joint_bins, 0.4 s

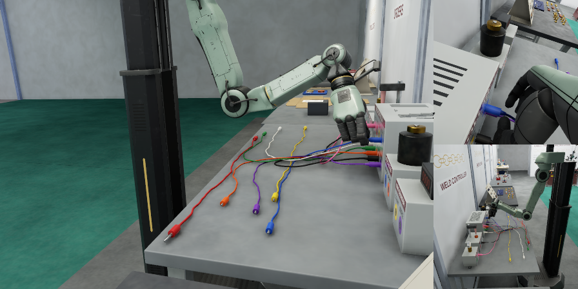R joints 11 12 107 -30 -100 87, 584 -194 97, 35 7 -94, -19 -97 -14, 9, tips 23 36 129, 24 77 130, 8 52 90, -13 48 80. Torso joints 687. Base. Camera 410 -1217 364, -23 94 -25, 97 23 -5

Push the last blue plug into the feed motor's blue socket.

136 123 144 121 113 132 21 128 128 128 128 128 128 128 128 128 128 128 128 128 128 128 128
